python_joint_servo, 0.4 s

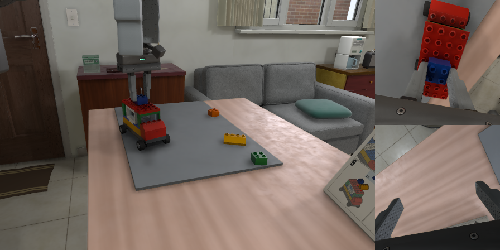R joints 147 2 -135 110 -33 41 -164, 457 -74 1162, 0 0 -100, 0 100 0, 110. L joints 116 57 -126 137 -71 -1 -70, 365 363 968, 0 0 -100, -82 -57 0, 30. Torso joints 764. Base. Camera 510 -375 1184, -1 92 -38, 100 2 2
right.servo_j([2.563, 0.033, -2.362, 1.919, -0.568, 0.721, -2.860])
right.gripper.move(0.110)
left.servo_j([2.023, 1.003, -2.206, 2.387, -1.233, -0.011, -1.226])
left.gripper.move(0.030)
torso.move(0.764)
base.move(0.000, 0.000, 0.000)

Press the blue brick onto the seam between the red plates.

right.servo_j([2.559, 0.026, -2.362, 1.908, -0.569, 0.728, -2.861])
left.servo_j([1.983, 1.013, -2.214, 2.363, -1.218, -0.046, -1.258])
left.gripper.move(0.019)
